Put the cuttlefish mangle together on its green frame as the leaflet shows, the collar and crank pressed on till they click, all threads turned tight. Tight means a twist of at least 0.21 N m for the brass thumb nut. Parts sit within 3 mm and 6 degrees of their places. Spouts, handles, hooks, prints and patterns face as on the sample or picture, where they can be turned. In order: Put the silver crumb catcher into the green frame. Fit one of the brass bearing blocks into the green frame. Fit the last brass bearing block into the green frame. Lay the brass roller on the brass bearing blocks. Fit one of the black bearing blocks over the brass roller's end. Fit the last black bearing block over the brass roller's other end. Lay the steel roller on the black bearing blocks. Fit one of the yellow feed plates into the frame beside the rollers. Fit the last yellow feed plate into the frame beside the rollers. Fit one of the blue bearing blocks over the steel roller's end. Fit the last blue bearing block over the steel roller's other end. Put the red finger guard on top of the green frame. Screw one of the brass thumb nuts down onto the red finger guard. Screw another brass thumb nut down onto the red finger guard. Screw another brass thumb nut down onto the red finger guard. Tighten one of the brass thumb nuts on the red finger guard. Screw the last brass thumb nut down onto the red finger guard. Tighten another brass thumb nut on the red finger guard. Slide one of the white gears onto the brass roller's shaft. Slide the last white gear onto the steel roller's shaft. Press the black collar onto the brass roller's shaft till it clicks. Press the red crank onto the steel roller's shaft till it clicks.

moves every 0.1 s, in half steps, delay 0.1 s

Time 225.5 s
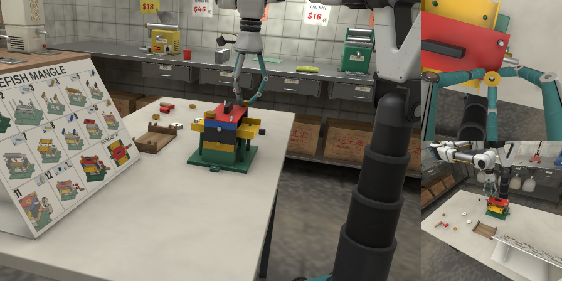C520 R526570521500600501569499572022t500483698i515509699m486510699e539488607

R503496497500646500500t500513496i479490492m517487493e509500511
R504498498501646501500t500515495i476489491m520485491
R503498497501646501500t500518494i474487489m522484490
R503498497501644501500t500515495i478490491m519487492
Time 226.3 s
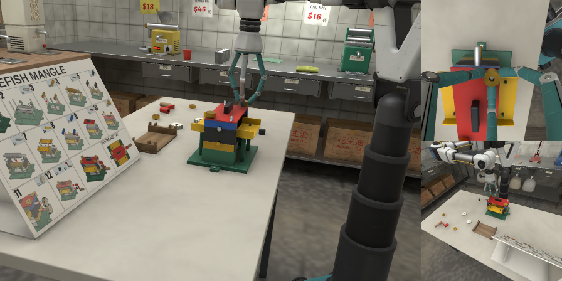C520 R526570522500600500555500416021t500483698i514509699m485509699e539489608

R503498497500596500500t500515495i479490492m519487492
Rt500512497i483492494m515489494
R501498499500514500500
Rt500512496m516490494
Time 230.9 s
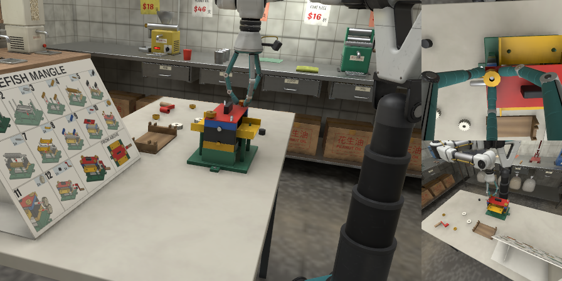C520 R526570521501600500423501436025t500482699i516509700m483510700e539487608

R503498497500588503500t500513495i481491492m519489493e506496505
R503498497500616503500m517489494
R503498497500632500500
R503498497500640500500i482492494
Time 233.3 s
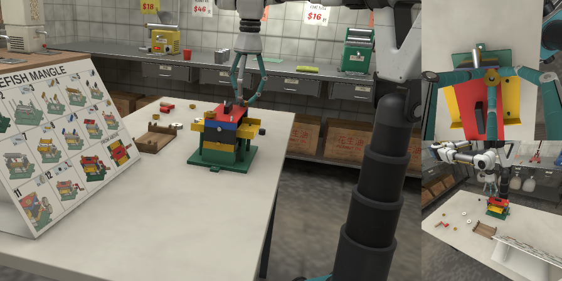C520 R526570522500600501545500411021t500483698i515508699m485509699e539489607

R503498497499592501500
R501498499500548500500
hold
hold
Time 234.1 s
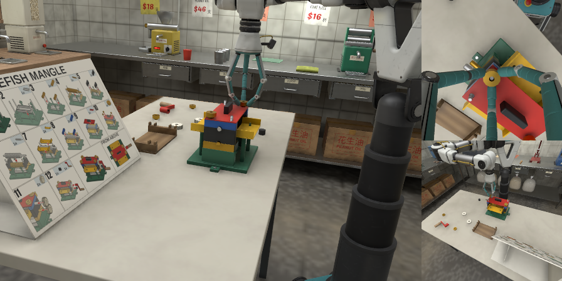C520 R526570521500600500496500400022t500483698i515508699m485509699e540490608

R501498499500444500500t500499500i501500500m499501500e506492505
R501498499500414500500t500499500i502501500m499501500
R503498500500386500500t500498500i502501500m499502500
R503498497500368500500m499501500
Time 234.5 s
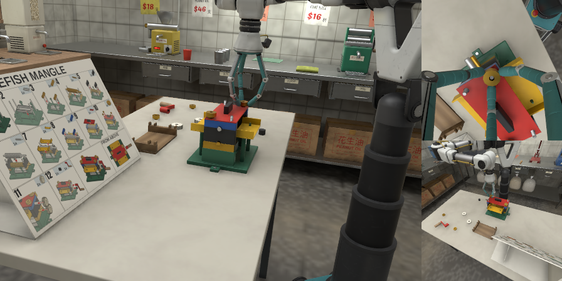C520 R526570521500600500535500406027t500480699i518510699m483510699e540489608

R503500497500362500500i502501500m498501500
R503500497500362500500t500499500m498501500e504496504
R504500498500362500500
R504498498500360500500t500498501i501501500m499501500
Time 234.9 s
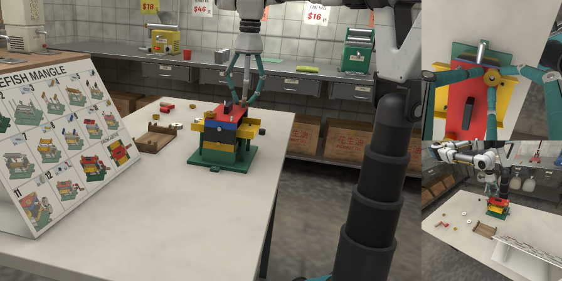C520 R526571521500600501593500464031t500478699i520511699m481511699e539489607

R504498498500360500500
R501498499500360500500e506496505
R503498497500362500500
R503498497500362500500
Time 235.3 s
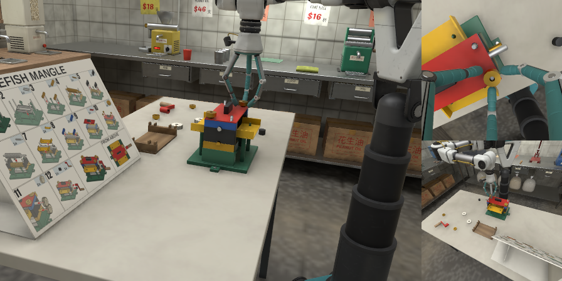C520 R526571521500600501588500548034t500477700i520512699m480512699e539489607

R504498498500360500500e506492505
R504498498500360500500
R503496497499360499500
R504498498499362499500
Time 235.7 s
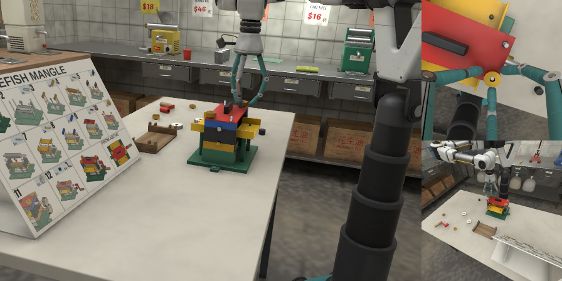C520 R526571521500600501521500598034t500477700i520512699m480512699e539488607

R503498500500362500500
R503498500500362500500e506494505
R504498498500360500500
R503498497500360500500
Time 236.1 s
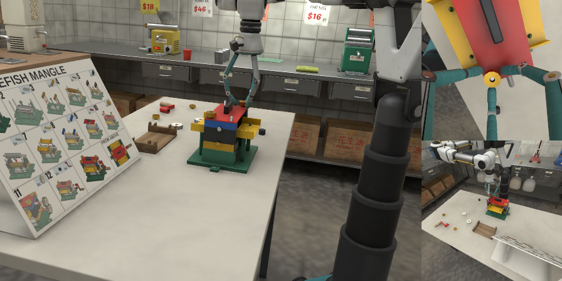C520 R526571521500600500440500580034t500477700i520512699m480512699e539487607

R504498498500360500500
R503496500500362500500
R503496500500362500500e507496507
R503498500500360500500
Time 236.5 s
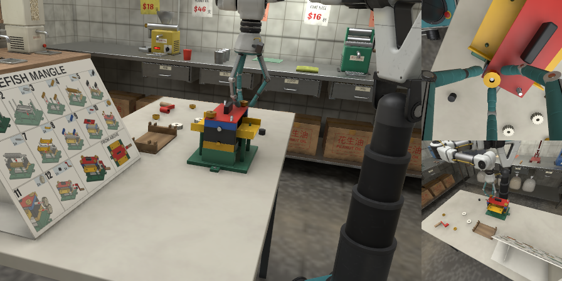C520 R526571521500600500400500506034t500477700i520512699m480512699e539487608

R501498499500360500500
R503498497501360499500e503498506
R501498499501370499500
R503498497500410500500
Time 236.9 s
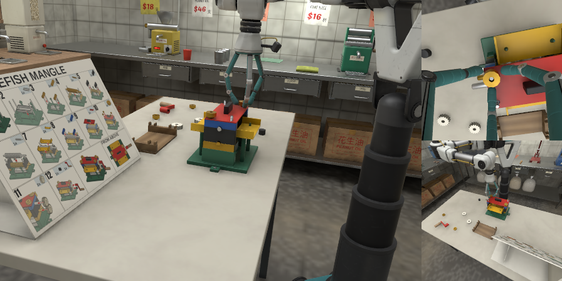C520 R526571521500600500431500428034t500477700i520512699m480512699e539487607

R504498498500454500500
hold
hold
hold
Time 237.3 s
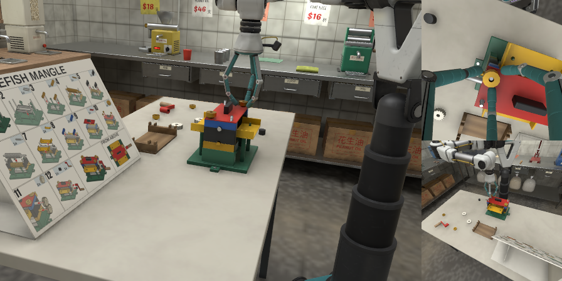C520 R526571521500600500455500411034t500477700i520512699m480512699e539487607

R501498499500504500500t500503500i498499500m501499500
R501498499500506500500t500505500i496498500m503498500
R501498499500512500500t500505500i496498500
R503498497500518500500t500505500i496498500m503498500
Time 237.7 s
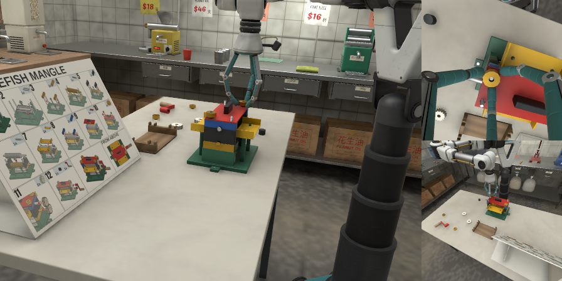C520 R526571521500600500452500412027t500481700i517510699m483510699e539487607

R504498498500534500500t500501500i496498500m503498500
R504498498501554501500m504498500e504498504
R503498497501586501500t500509497i491495497m508495497
R503498497501612501500t500517494i481490492m517488493
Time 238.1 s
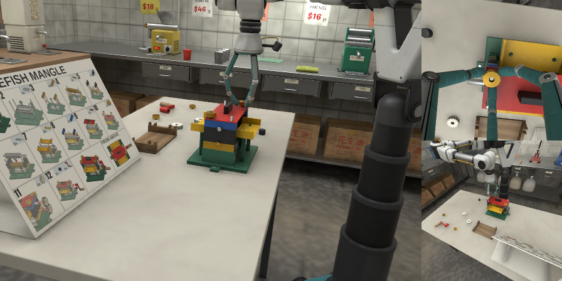C520 R526571521500600501427501431024t500482700i516508700m484510700e539487607

R503498497500630500500t500523491i474486488m524483488e507500510
R503496497499636501500t500522492i475487489
R503496497499638501500t500520493
R503496497501638501500
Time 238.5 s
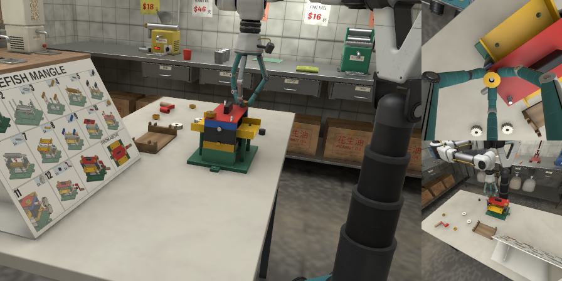C520 R526571521500600500400500506021t500484699i514508699m485510699e539487607

R503496497500638500500e506498505
R503496497500638500500
R504496498501638501500
R504496498501638501500
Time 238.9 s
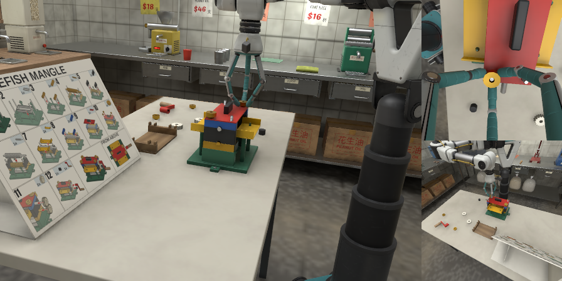C520 R526571521500600500439500579021t500484699i515508699m485510699e539487607

R503496497501638501500
R504496498500638500500
R504496498499638501500e510498510
R504496498500638500500i474487489m523482489
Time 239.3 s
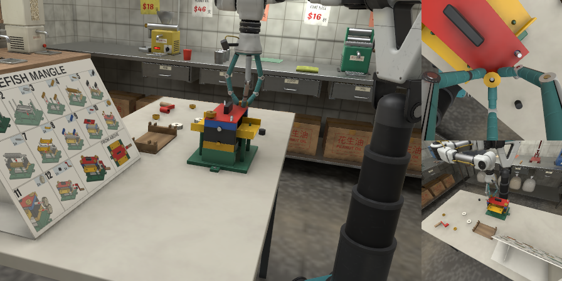C520 R526571521500600500520500598021t500484699i515508699m485510699e539488607

R503496497501638501500
R504496496501638501500
R504496496501638501500
R503496497500634500500e507498507
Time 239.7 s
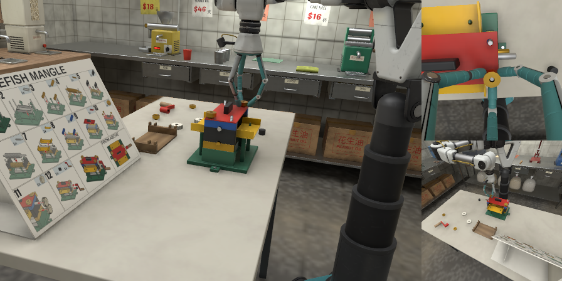C520 R526571521500600501587499549021t500483699i515508699m485510699e539489607

R503496497500622500500
R503496497500608500500
R503496497501588501500i472490488m521480489
R503496497501568501500
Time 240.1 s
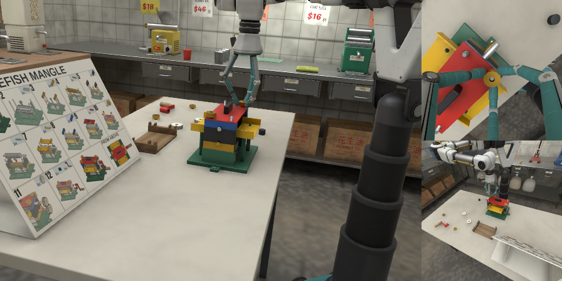C520 R526571522501600501599499483021t500484699i516505699m487513699e539489607

R504496496499542501500i470494488m518476489
hold
R503496497500506500500i469496488m517475489
hold
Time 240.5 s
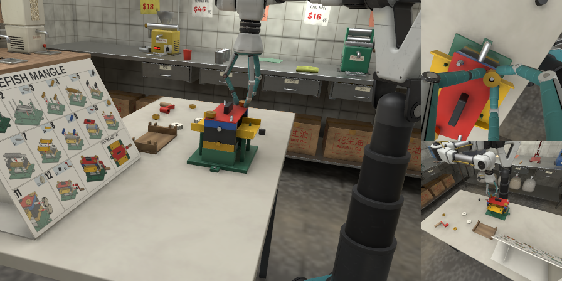C520 R526571522500600500594500465021t500483699i516505699m487512699e540489608

Ri469497489m517473489
Rt500524491i464494485m522470485
R504496496499502501500t500536484i450485474m537462474
R503496494499504501500t500539482i448484471m540461471
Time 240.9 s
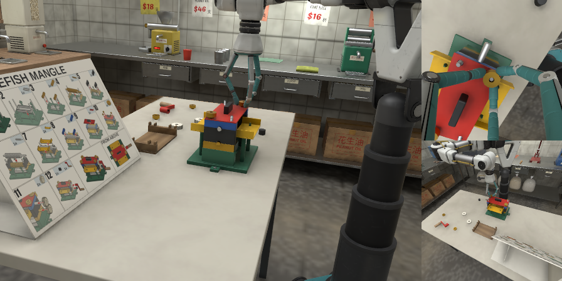C520 R526571522500600501594500465020t500484699i515505699m487511698e539489607

R503496494500508500500
R503496494500510500500i448485472m539460471
R503496494500516500500
R503496494500522500500i448487472m539459471
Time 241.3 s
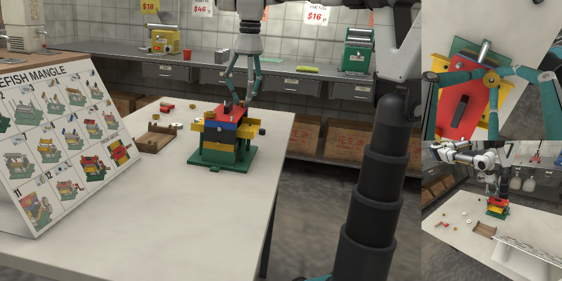C520 R526571522500600501591500459020t500484698i515505698m487512698e539489607

R503496494500524500500
R503496494500524500500i448488472m538458470
R503496494499522501500
R503496494499522501500
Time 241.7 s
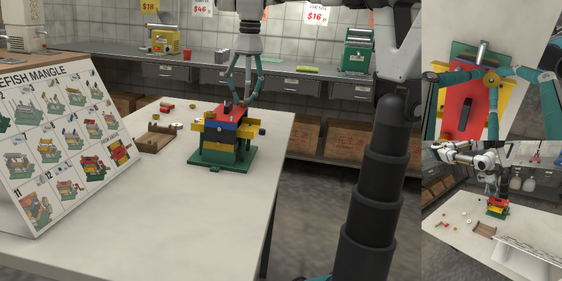C520 R526571522501600500585500447020t500484698i515505698m487511698e539490608

R503496494500522500500i448489472m538457470
R501496493500522500500
R501496493500522500500t501538483i448490473m537456470
R501496496501520501500
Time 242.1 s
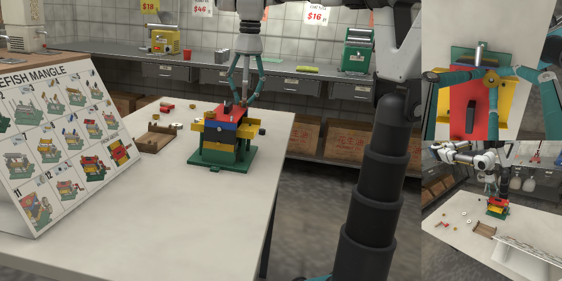C520 R526571522501600500577500436020t500484698i515505698m487511698e539490607

R501496496501518501500
R500496494500516500500t501538483i447491473m537455470
R500496494499518501500e507490507
R501496496499518501500t501538483i447492473m536454469
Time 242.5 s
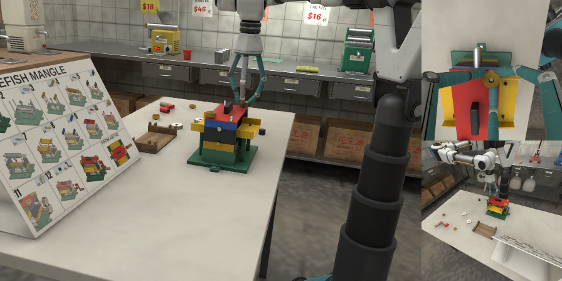C520 R526571522501600501570500429020t500484698i514505698m486511698e539490607

R500496494499516501500
R500496494500516500500
R500496494500516500500t501538483i447493473m536453469
R500496494500516500500
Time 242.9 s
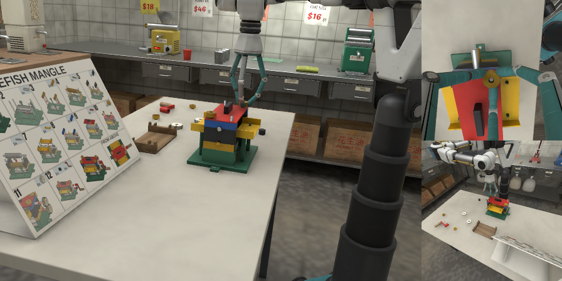C520 R526571522501600501563500422020t500484698i514505698m486511698e539489607

R500496494500514500500
R500496494499514501500t501538483i447494473
R500496494499512501500
R500496494499512501500
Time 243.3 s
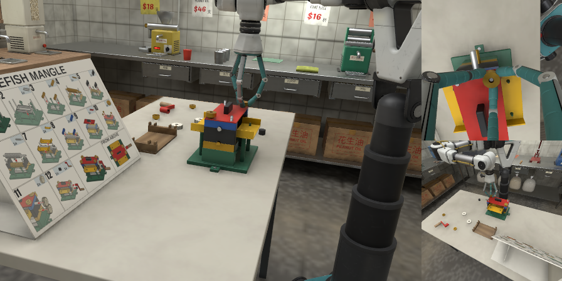C520 R526571522501600500557500418020t500484698i514506698m486511698e539489608

R500496494500512500500t501538483i446495473
R500496494500512500500
R500496494501510501500
hold
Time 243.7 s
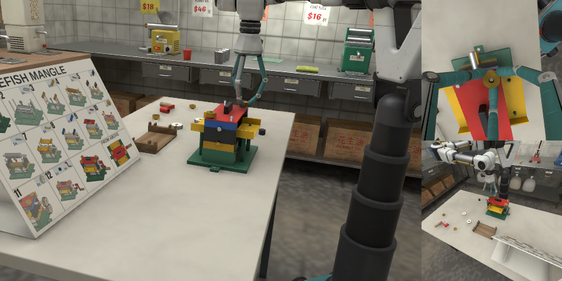C520 R526571522501600501552500415020t500484698i514505698m486511698e539489607

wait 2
R500494494t501529488i457492480m533464477
Rt500510497i486498496m511488495
Rt500499500i500501500m499500500
R500492497t500499500i500501500m498500500
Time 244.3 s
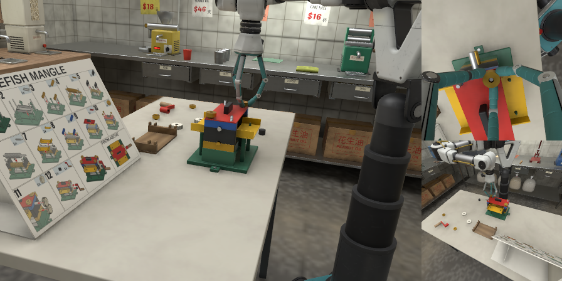C520 R526571522500600501551501414022t500483699i516504699m487512699e539489607

R501484499t500499500i500502500m497500500
R497476503500498500500t500499499i500502499m497500500
R482466516500490500500t500495499i503505499m495502500
R462462535500482500500t500494500i504506499m495501500
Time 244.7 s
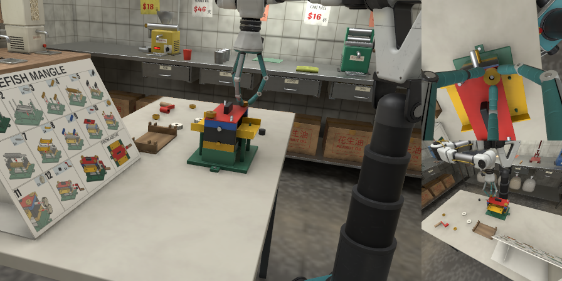C520 R525568522500600501552501414028t500480698i519507699m483513699e540488608

R436464560500470500500t500496501i504505501m496500501
R415470580500460500500t500498501
R402482594500452500500i500501501
R395494599500448500500m499500500
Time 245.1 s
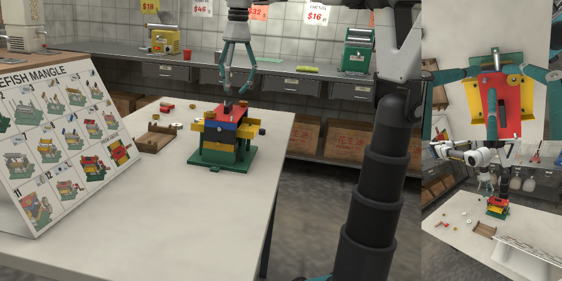C520 R513563533500600500567500426039t500475699i523513699m478513700e547486615

R393514600500448500500
R396530597501448501500
R398546596500448503500
R399552594500448503500e500506500
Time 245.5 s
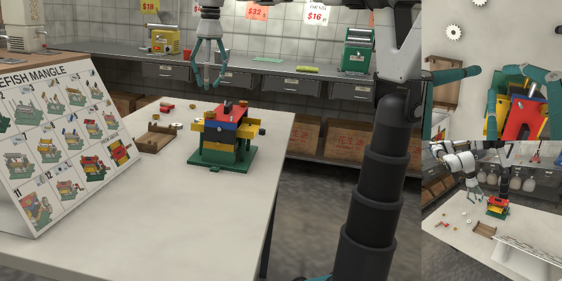C520 R493566551501600500587499451039t500474699i522513700m478513700e551487617

R400556593500448503500e487504491
R400556593500448503500
R400558593500448503500
R402558594501448501500
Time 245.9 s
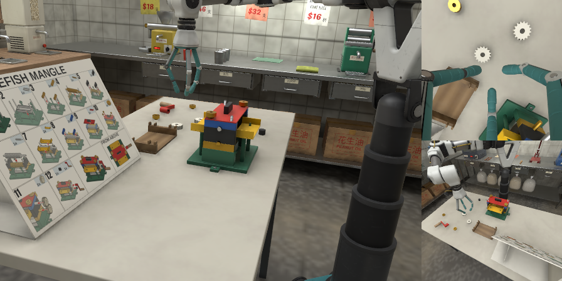C520 R474577568501600500598499481039t500474699i522513700m478513700e547489615

R404556589503450503500
R410554583502452504500
R429554565502462504500
R451554547500472503500
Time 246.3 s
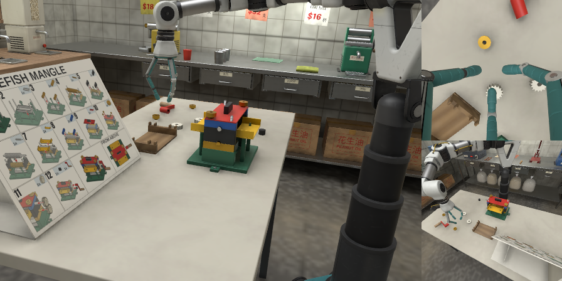C520 R457587584501600500599499511039t500474699i522513700m478513700e539494607

R474546525500484503500
R490534510
R500516500
R504506498501500501500
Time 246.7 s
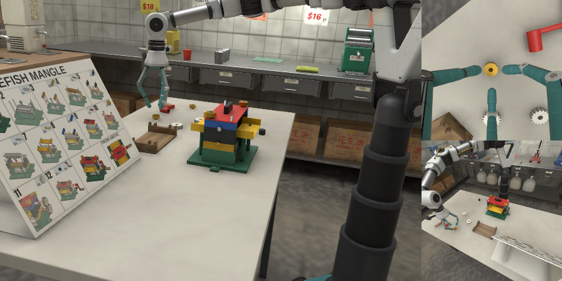C520 R451596589501600500598499520039t500474699i522513700m478513700e537497604

hold
hold
R503496497
hold
hold
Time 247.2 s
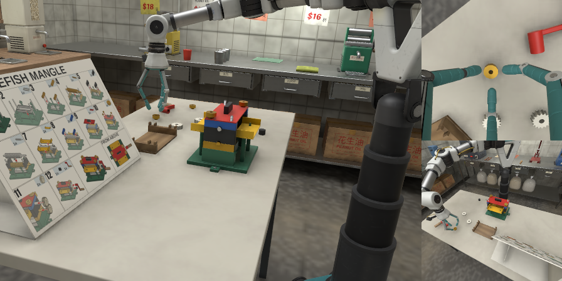C520 R451596589500600500598500520039t500474699i522513700m478513700e537497604

R503494497
R504494496
hold
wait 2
R504504498500494500500
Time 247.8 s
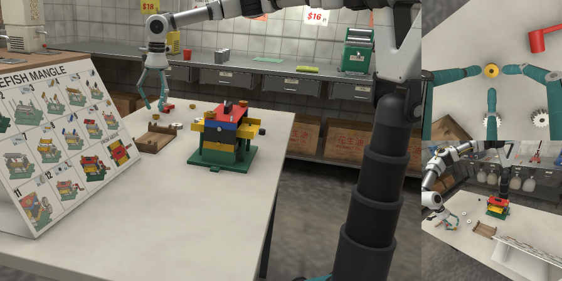C520 R452596589500600500598500520039t500474699i522513700m478513700e537497604

R504514498500490500500
R503528497500490500500
R503534497500492500500
R503532497
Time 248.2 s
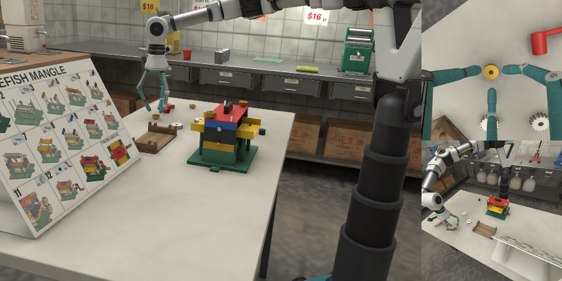C520 R452600589500600500597500525039t500474699i522513700m478513700e536499602

R504526498
hold
R504504498
hold
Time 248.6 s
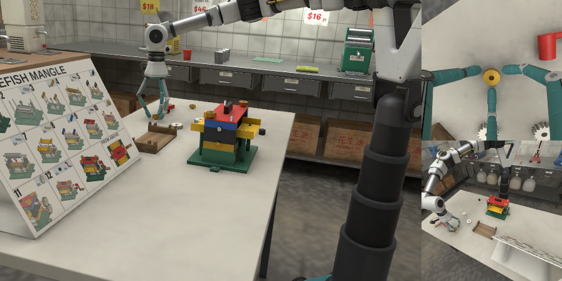C520 R452604589501600500596499526039t500474699i522513700m478513700e535501601

hold
R504498498t500504500i496497500m504497500
R504500498
Rt500504500i495497500m504497500
Rt500504500i495498500m505497500
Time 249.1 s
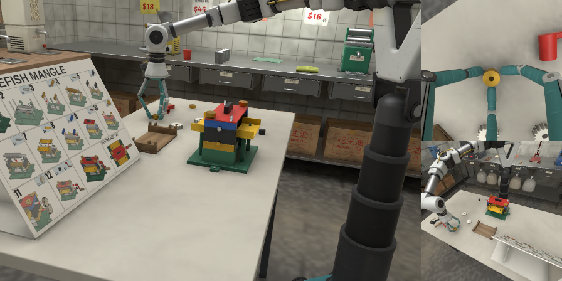C520 R452605589501600500596499526030t500478699i518510700m482511700e535501601

Rt500504500i495498500
Rt500504500i495497500m505498500
Rt500503499i495497498m505497498
Rt500511496i485491494m514492494
R503488497500498500500t500518493i476486489m523486489
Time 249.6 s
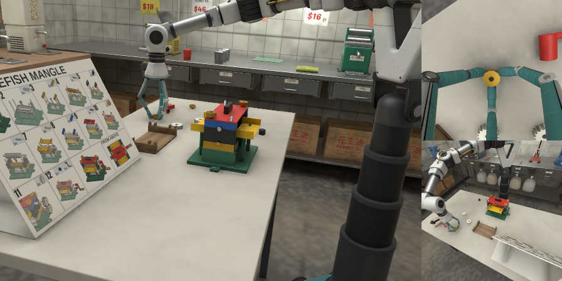C520 R452605589501600500596499526024t500481699i515509700m485509700e535501601

R505476494500494500500t500520493i474485488m526485489
R513458480500478503500
R527446459500458500500
R544436432500426500500
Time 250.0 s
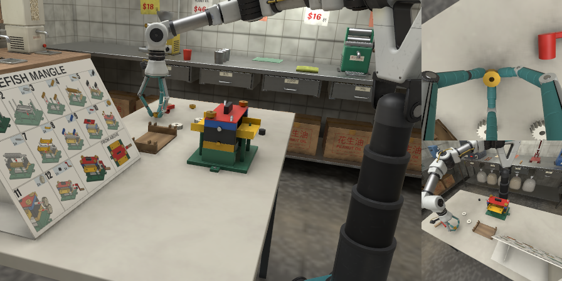C520 R453601587500600500594500534021t500483698i514509699m486508699e537498604

R557434409500400500500
R565432394500382500500
R569430387499374499500e508470512
R569428384500372497500e503474506
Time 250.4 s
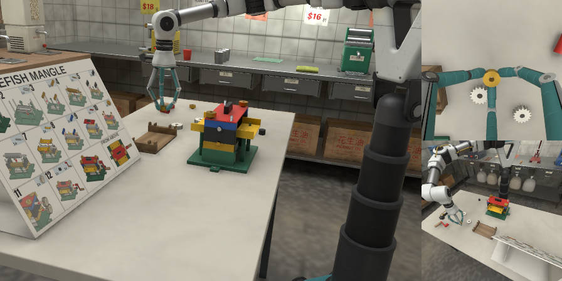C520 R462590571499600501557500582021t500483698i514509699m486508699e541493609

R571430385500372497500e496476499
R572430384500370497500e494488495
R572430384499370499500e487488488
R571430383499370499500e482484484
